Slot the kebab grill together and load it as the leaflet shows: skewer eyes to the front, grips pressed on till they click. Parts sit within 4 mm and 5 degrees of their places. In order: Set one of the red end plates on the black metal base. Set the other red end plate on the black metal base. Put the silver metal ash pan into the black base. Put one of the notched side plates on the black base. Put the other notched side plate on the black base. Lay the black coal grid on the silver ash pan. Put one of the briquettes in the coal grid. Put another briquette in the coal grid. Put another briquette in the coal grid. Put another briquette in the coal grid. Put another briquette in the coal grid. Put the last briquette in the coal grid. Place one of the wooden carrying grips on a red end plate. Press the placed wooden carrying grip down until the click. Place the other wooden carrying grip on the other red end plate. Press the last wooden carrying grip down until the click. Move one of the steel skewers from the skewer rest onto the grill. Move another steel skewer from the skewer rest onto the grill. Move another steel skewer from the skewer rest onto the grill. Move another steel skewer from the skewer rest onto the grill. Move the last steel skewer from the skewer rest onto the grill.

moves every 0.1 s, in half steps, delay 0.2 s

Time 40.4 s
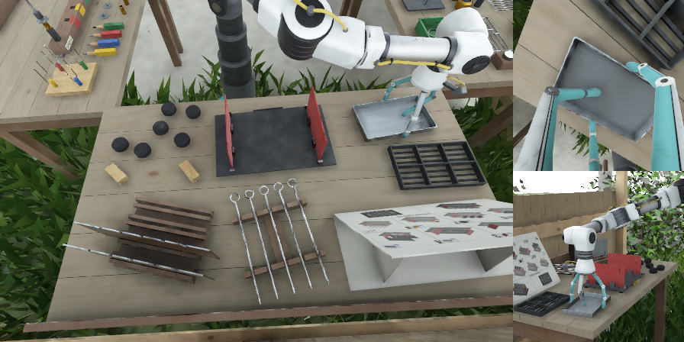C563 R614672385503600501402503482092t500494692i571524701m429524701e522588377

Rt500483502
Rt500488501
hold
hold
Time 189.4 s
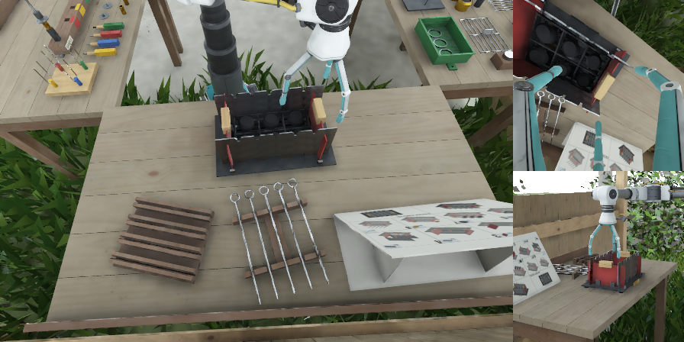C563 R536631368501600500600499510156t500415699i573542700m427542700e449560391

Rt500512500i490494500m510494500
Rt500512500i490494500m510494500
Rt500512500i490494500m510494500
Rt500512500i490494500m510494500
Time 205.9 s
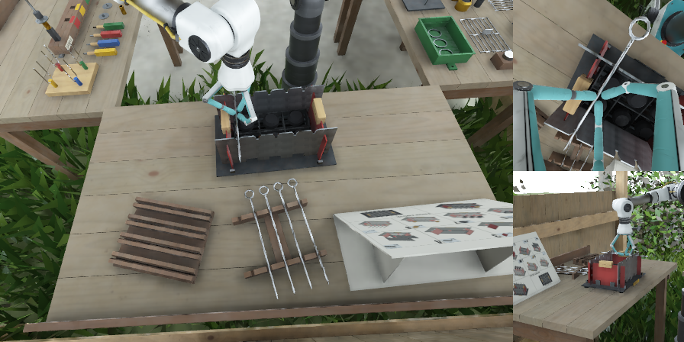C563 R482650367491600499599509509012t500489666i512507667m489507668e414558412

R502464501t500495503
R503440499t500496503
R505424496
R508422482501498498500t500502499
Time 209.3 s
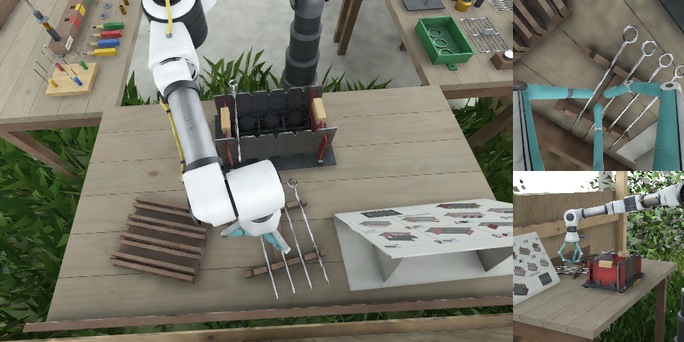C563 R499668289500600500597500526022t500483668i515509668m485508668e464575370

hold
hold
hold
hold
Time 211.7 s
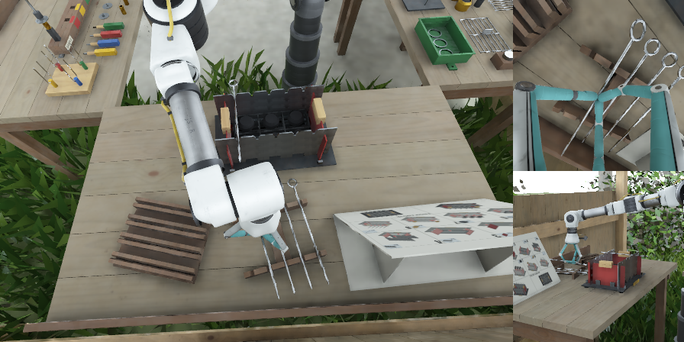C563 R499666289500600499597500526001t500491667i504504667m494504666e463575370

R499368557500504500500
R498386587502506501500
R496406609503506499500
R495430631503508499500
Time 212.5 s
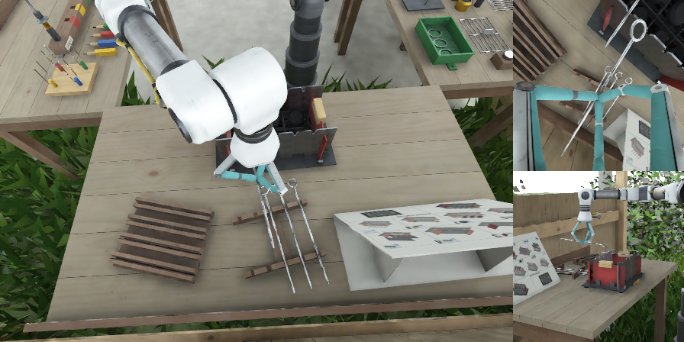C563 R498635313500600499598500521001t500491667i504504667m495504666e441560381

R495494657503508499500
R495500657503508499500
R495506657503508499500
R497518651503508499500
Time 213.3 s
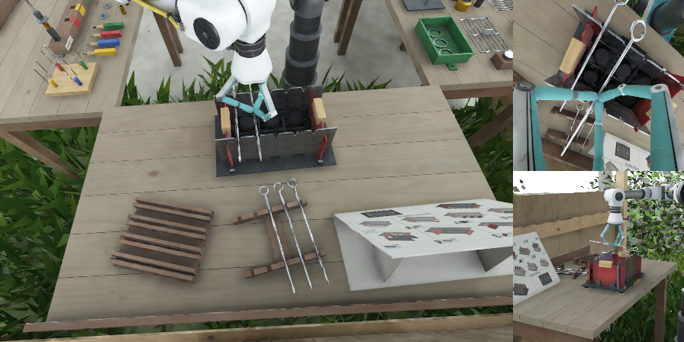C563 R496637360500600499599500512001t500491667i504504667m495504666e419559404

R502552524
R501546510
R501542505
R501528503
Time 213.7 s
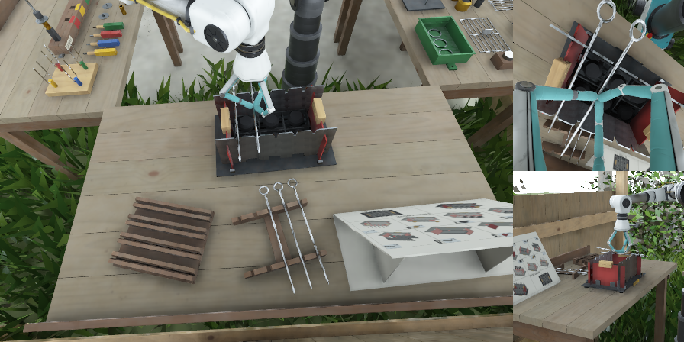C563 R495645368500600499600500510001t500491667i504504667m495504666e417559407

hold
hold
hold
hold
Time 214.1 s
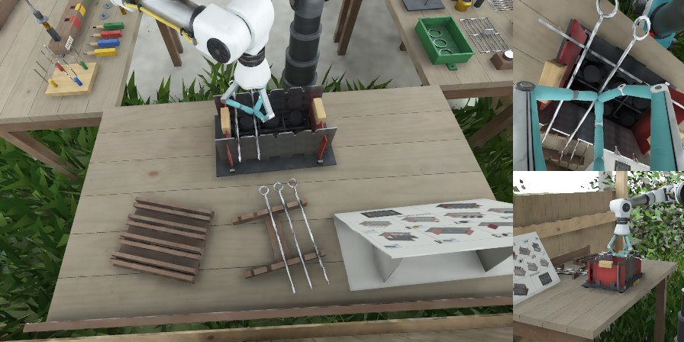C563 R495650368500600500600500510001t500491667i504504667m495504666e417560407

Rt500504498i497497498m503497498
Rt500499499i503500499m498500499
Rt500493500i509503500m492503500
Rt500492501i511505501m491504501
Rt500493501
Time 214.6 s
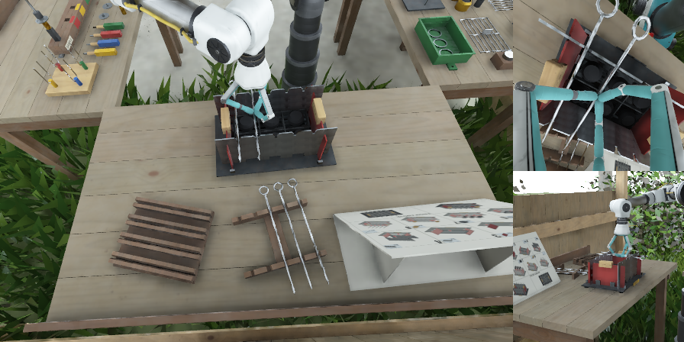C563 R495650368500600500600500510002t500491667i505504667m494504666e417560407

Rt500497501m497502501
R502490504
R501474503t500501500
R502452501
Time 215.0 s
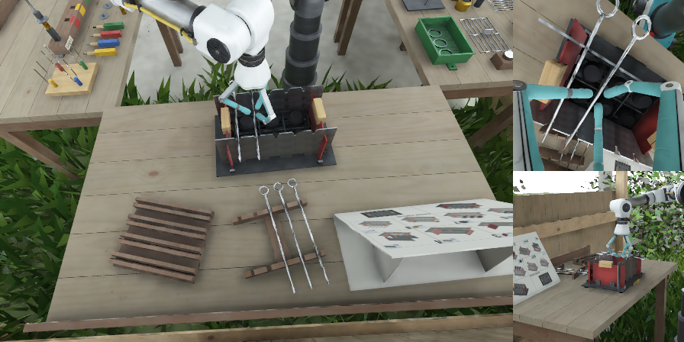C563 R495650368500600500600500510022t500482668i515509668m486508667e417560407

R503430499
R505422491500498500500
R507426476
R510442452500496500500
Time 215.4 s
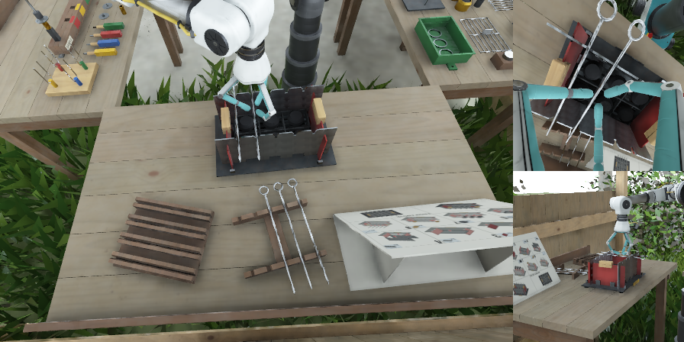C563 R495645368500600500600500510022t500483668i515509668m485509667e417559408

R515464428500496500500e523496460
R519486404500494500500
R521506385500492500500
R523522374500492500500
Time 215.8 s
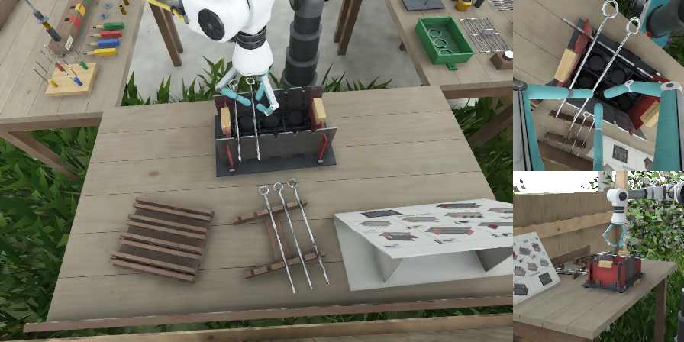C563 R496635362500600500599500511022t500483668i515509668m485509667e419559405

R523536370498492499500
R525544371497492501500
R524550373497492501500e567518433
R524552373497492501500
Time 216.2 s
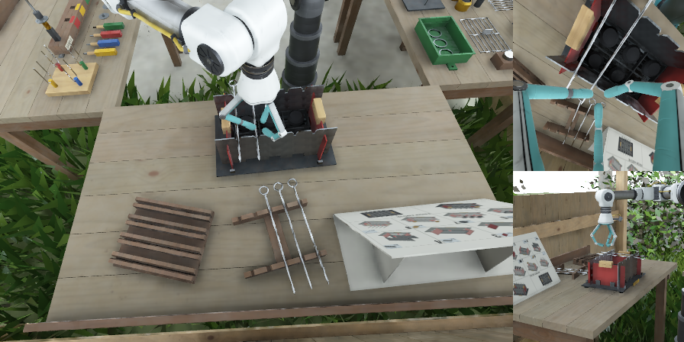C563 R500637343501600501599499515022t500483668i515509668m485509667e427560394

R524554373497492501500
R524554373497492501500
R523556374497492501500
R523554379497492501500
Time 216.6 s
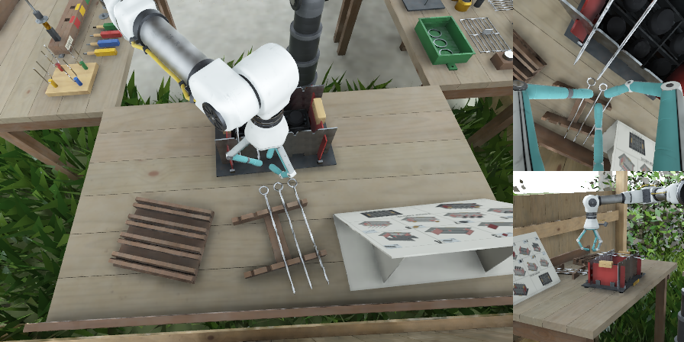C563 R503646322500600501598499520022t500483668i515509668m485509667e439563383

R522550388
R519542404497494501500
R516532426
R512520449
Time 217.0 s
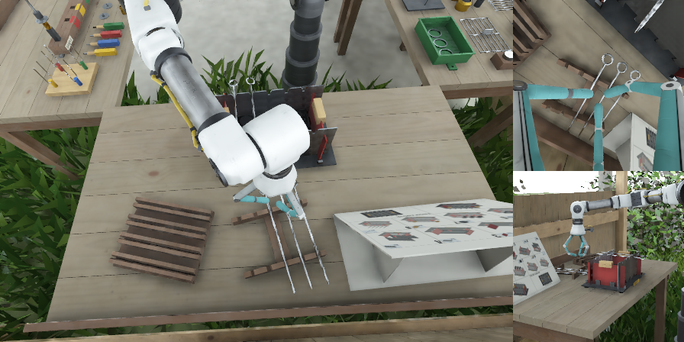C563 R507654302500600501597500524022t500483668i515509668m485509667e454568373

hold
R502502489
hold
R501498503498498499500
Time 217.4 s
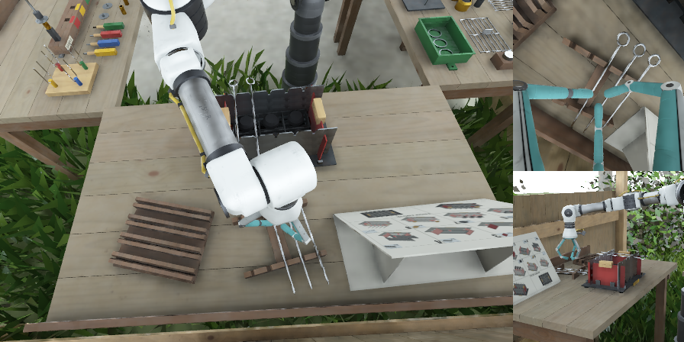C563 R509659292500600501597500525022t500483668i515509668m485509667e465571369

hold
R502496504
hold
R501508503
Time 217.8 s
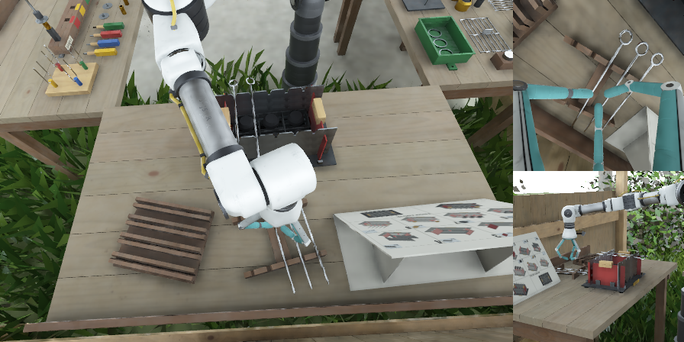C563 R509660292500600500597500526022t500483668i515509668m485509667e465571369

R501528503
R501552503
R502568504
R502570504
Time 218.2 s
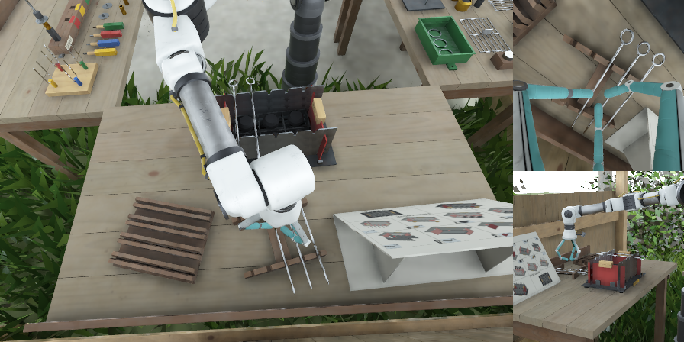C563 R509662292500600500597500526022t500483668i515509668m485509667e465571369

R501564503
R500548504
hold
hold
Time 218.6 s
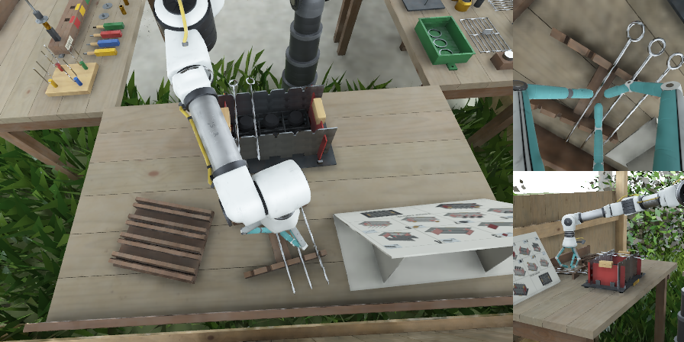C563 R509673292500600500597500526022t500483668i515509668m485509667e468576369

R501500503
hold
hold
Rt500503500i498498500m502499500
Rt500505500i496497500m504498500
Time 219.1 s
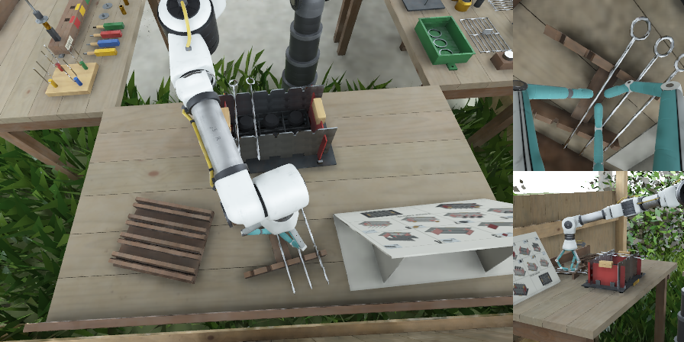C563 R509676292500600500597500526022t500483668i515509668m485509667e468578369

Rt500505500i496498500m504498500
Rt500505500i495498500m504497500
Rt500505500i495498500m504497500
Rt500501500i496497500m504498500
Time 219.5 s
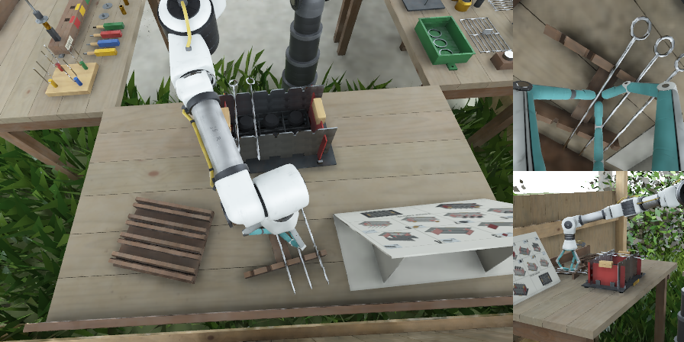C563 R509676292500600500597500526012t500488668i511506668m489507667e468578369

Ri496497500m504498500
Ri496497500m504497500
Rt500500499i495497500m504497500
Rt500502499i499499499m501499499
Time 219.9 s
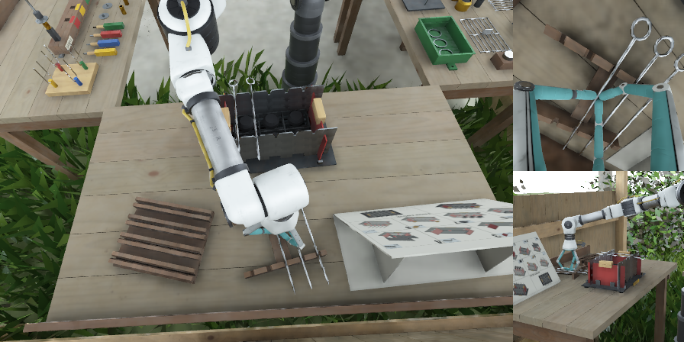C563 R509675292500600500597500526004t500489668i506504668m494504668e468578369

Rt500505497i497498497m503498497
Rt500507496i495497495m505497495
R501494503m505497496
R501480503t500504498i496497498m504497498
R501460503
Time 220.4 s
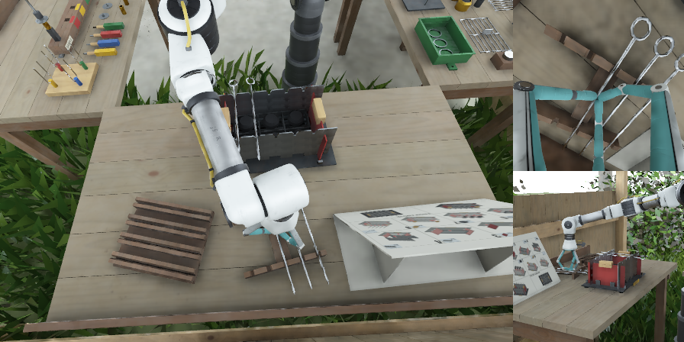C563 R509676292500600500597500526001t500491667i505504667m495504667e468578369

R501432503500502500500
R500408504
R502384508
R502364513
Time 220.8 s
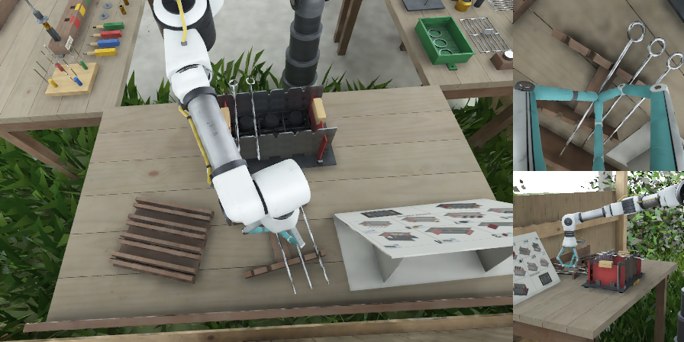C563 R509670291500600500597500526001t500492666i504503668m495503667e467576369

R501360531
R500366551500502500500e446440517
R500384579502504501500
R499400604502506501500
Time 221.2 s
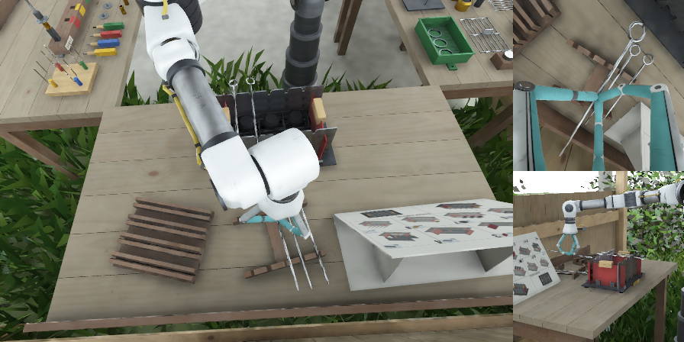C563 R509650294501600499597500525001t500492666i504503668m495503667e462568369

R499424625502508501500
R498444641502508501500
R497464651502510501500
R498480657503510499500
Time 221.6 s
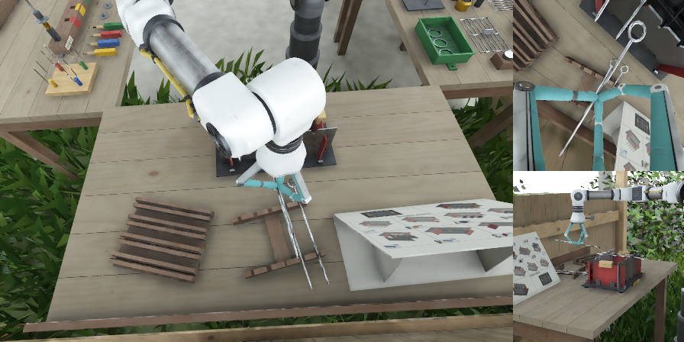C563 R509635309500600499598500522001t500492666i504503668m495503667e450560375

R500490658503510499500
R499498660503510499500
R500504658503510499500
R500512658503508499500
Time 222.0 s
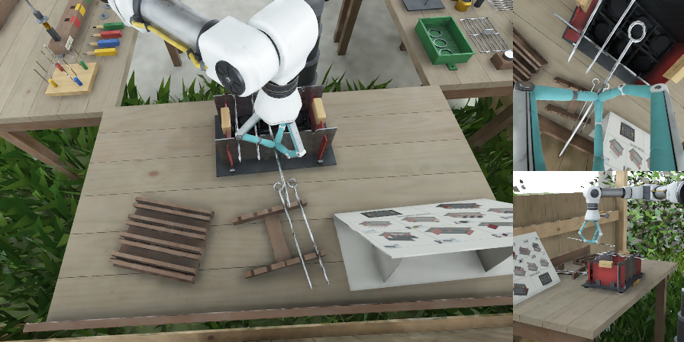C563 R508632332500600499599500517001t500492666i504503668m495503667e437559384

R500522651503508499500
R499534639502508501500
R500546611
R501556582
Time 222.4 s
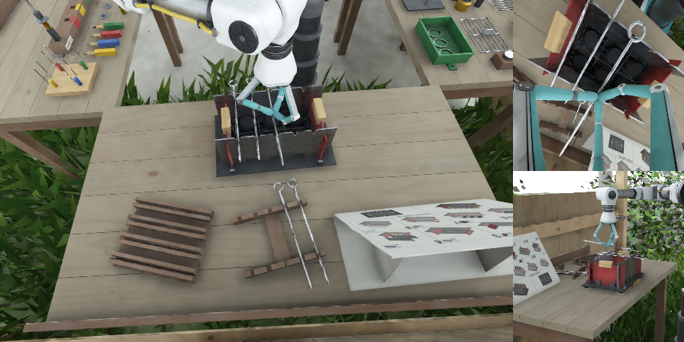C563 R508634356500600499599500512001t500492666i504503668m495503667e428559393

R501556549503502499500
R501554526
R502546513e498502503
R501542505
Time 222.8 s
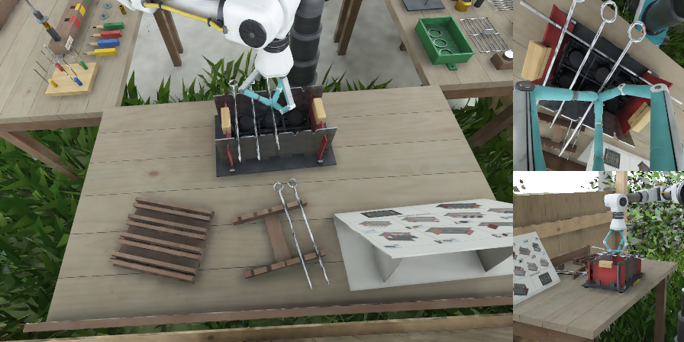C563 R507643369500600500599500510001t500492666i504503668m495503667e424561397

R502528504
hold
hold
hold
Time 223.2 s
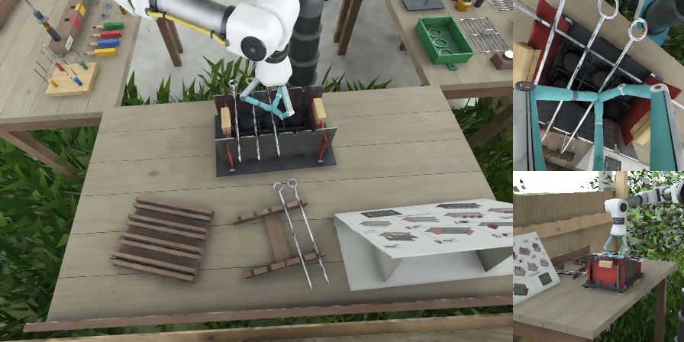C563 R508649369500600500600500510000t500492666i504503668m495504667e425561397

hold
hold
hold
hold
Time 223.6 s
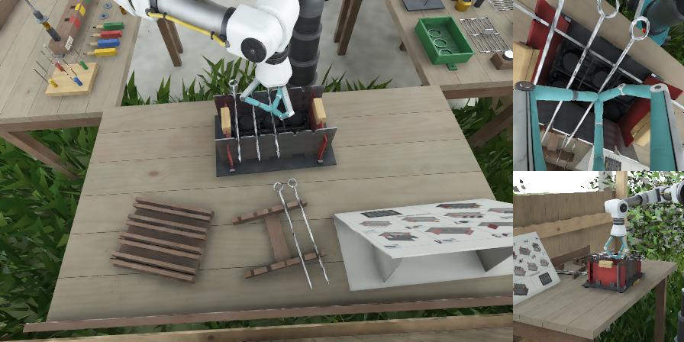C563 R508650369500600500600500510000t500492666i504503668m495504667e425562397

hold
Rt500501500i499499498m501499498
Rt500495501i505502499m495502499
Rt500491502i510505500m491505500
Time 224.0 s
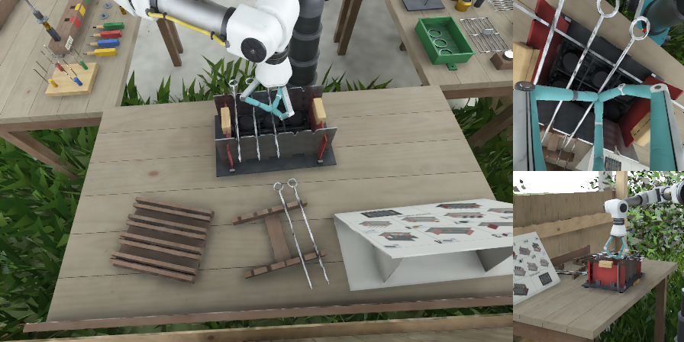C563 R508650369500600500600500510000t500492666i504503668m495504667e425562397

Rt500491502i510505501m490505501
Rt500496501m494503501
R502496501i502501500m498501500
R502482501
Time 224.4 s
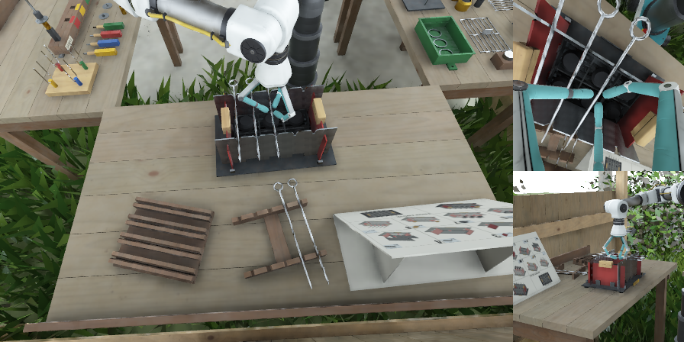C563 R508650369500600500600500510021t500483668i514509668m486509667e425562397

R502462501
R503436499
R505416496
R510410478
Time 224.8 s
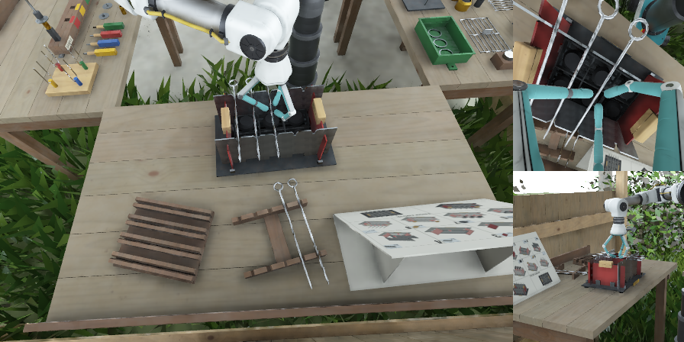C563 R508647369500600500600500510022t500483668i515509668m485509667e425561397

R515412458500498500500
R525424426499496502500
R531438400499492502500
R539456379500492500500
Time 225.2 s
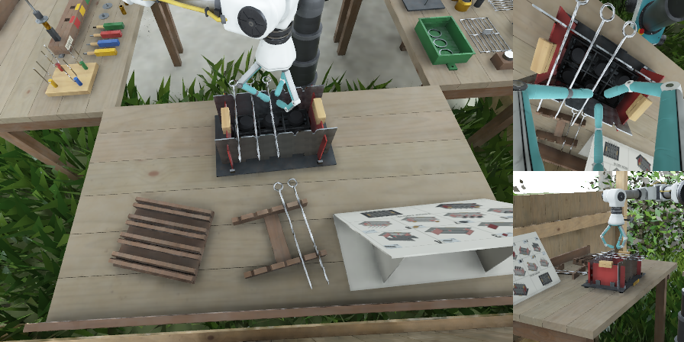C563 R509634365501600500599499510022t500483668i515509668m485509667e425559396

R541470367500490500500e566492435
R544484361498492499500
R544492359497490501500
R544502359497492501500
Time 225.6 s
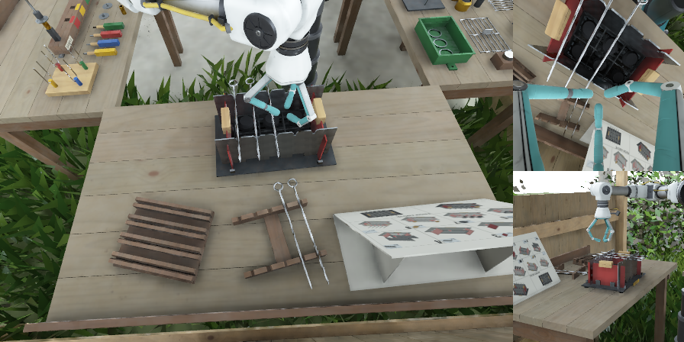C563 R514627346500600501599500515022t500483668i515509668m485509667e434558387

R544508359497490501500
R543520360497492501500
R543530363497490501500
R540544373497492501500
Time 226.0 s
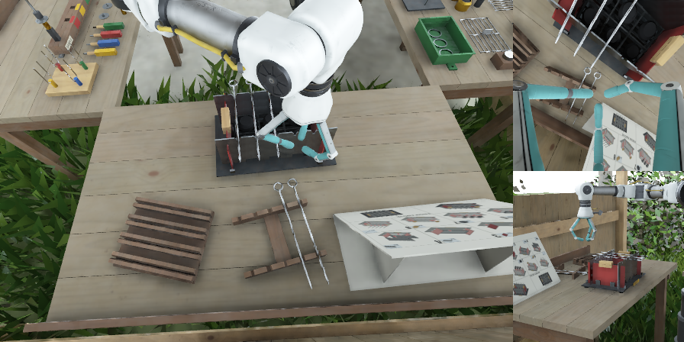C563 R521628324500600501598500520022t500483668i515509668m485509667e447558376

R536560387498492499500
R527576414
R518588438496496500500
R510600467
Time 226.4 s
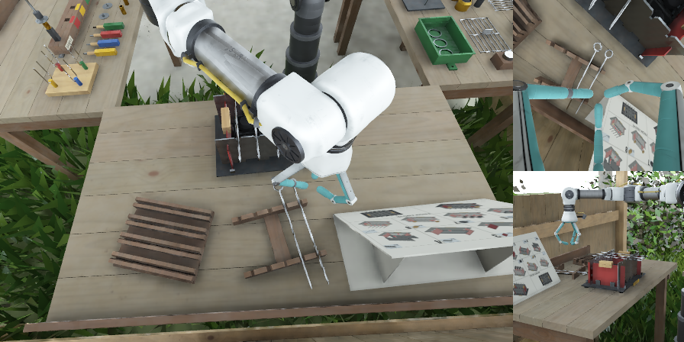C563 R528635304500600502597499524022t500483668i515509668m485509667e464560368

R505606484
R502598497
R502580501
R501550503
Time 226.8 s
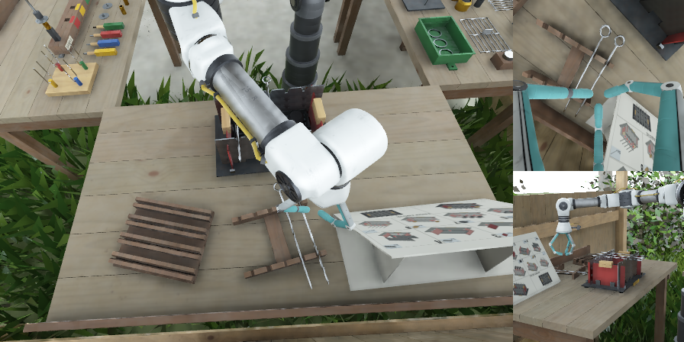C563 R529650297500600500597500525022t500483668i515509668m485509667e472567365

hold
hold
hold
hold
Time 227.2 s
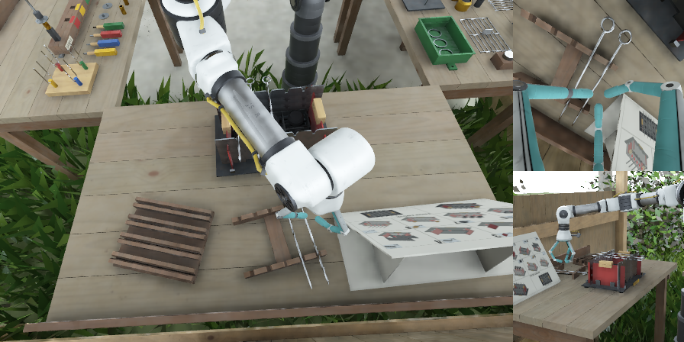C563 R529659297500600500597500525022t500483668i515509668m485509667e473572366

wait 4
R500496504
hold
hold
hold
R501518503
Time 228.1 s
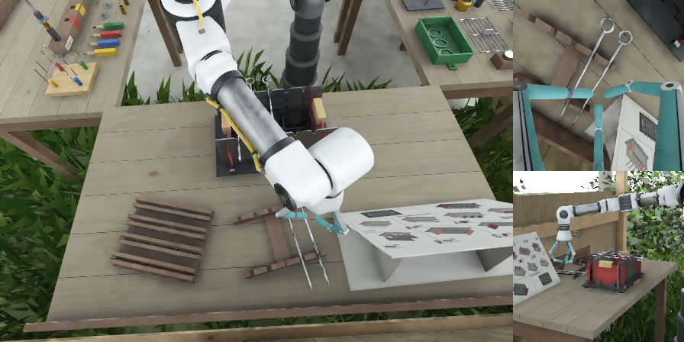C563 R529659297500600500597500525022t500483668i515509668m485509667e473572366

R501540503
R501564503502500501500
R501574503
R501570503
R501560503
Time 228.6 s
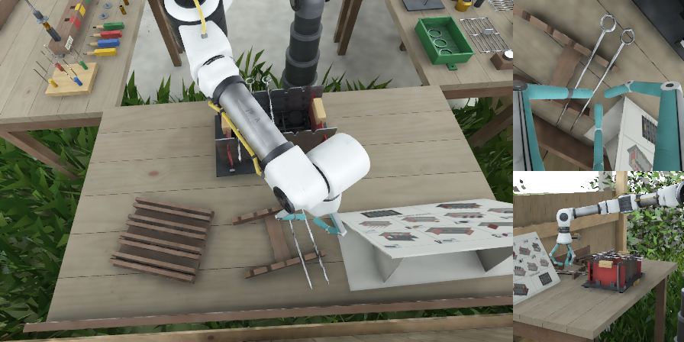C563 R529664297500600500597500525022t500483668i515509668m485509667e474574366

R501538503
hold
hold
hold
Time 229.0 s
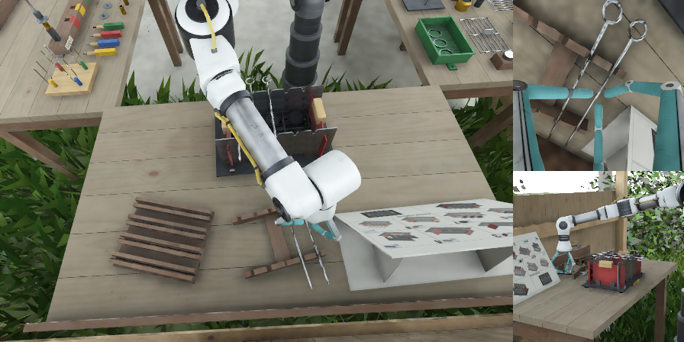C563 R529675297500600501597500525022t500483668i515509668m485509667e477579366

hold
Rt500503500i498498500m502499500
Rt500505500i496497500m504498500
Rt500505500i496498500m504498500
Rt500505500i495498500m504498500
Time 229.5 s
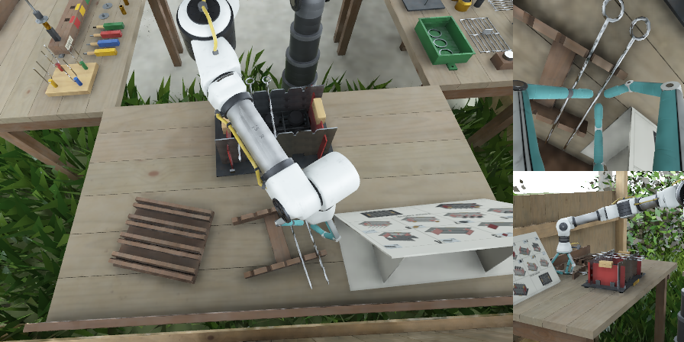C563 R529675297500600500597500525021t500484668i515508668m485509667e477579366

Rt500505500i496498500m504497500
Rt500505500i496497500m504497500
Rt500500499i496497500m504497500
R501498503i496497500m504497500
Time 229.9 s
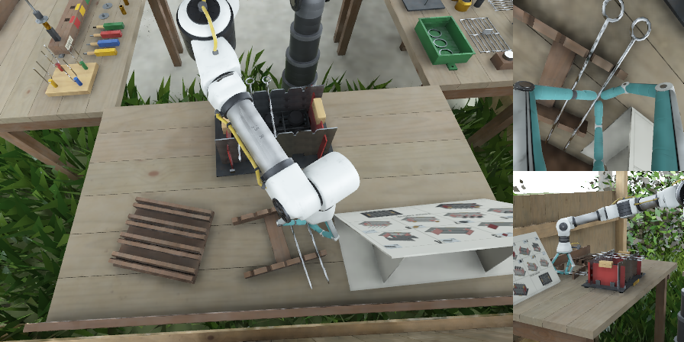C563 R529675297500600500597500525008t500490668i509506668m490506667e477579366

Rt500500499i495497499m504497500
Rm504497500
Rt500503498i497498498m502498498
Rt500505497i495497496m504497496
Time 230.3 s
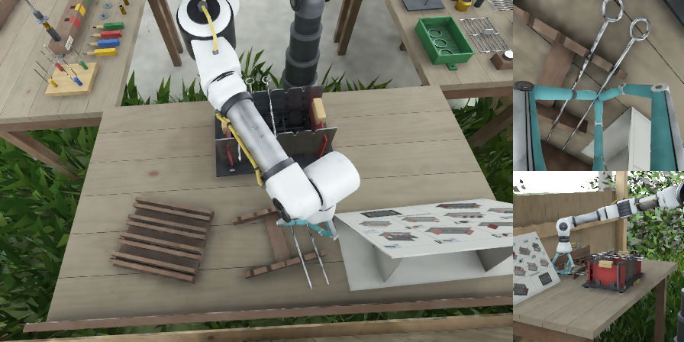C563 R529675297500600500597500525003t500489668i505504668m494504668e477579366

R501496503
R501482503m505497497
R501462503
R501434503
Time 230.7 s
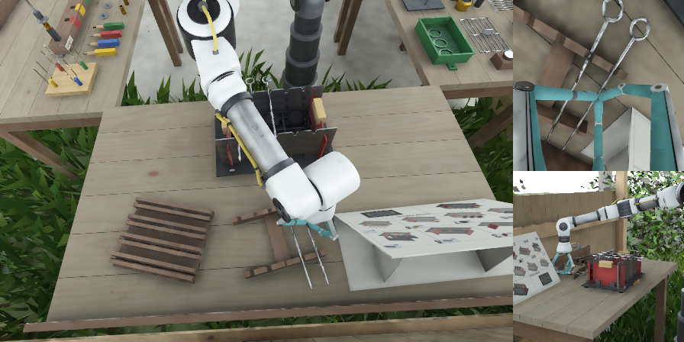C563 R529675297500600500597500525001t500491666i505503667m494503667e477579366

R501408503e483454497
R502382504
R501364503
R500354507
